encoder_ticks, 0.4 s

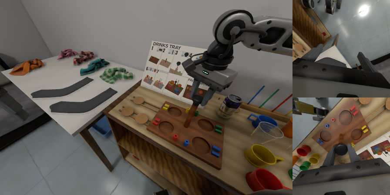R joints 116 66 -100 123 -74 96 -52, 349 -258 198, 0 0 -100, 95 33 1, 38. L joints 135 70 -113 118 -68 100 -133, 345 300 243, 0 0 -100, 0 100 0, 110. Torso joints 341. Base. Head -13 41. Camera 122 -18 442, 73 -16 -66, -22 -98 0
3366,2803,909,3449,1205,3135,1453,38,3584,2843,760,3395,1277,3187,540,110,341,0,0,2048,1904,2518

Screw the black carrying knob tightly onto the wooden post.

3385,2797,886,3450,1208,3127,2007,28,3584,2843,760,3395,1276,3186,540,110,342,0,0,2048,1904,2517
